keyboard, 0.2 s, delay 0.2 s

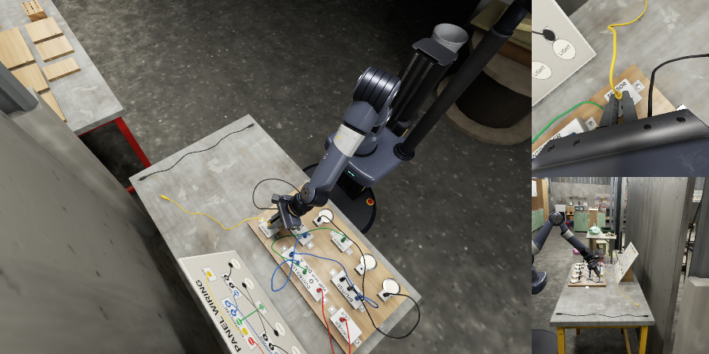R 47 934 341, -55 82 -13, -23 0 97, 11. Base. Camera 1008, 2 87 50, 100 -3 0

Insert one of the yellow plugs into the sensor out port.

> a1 f8 x10
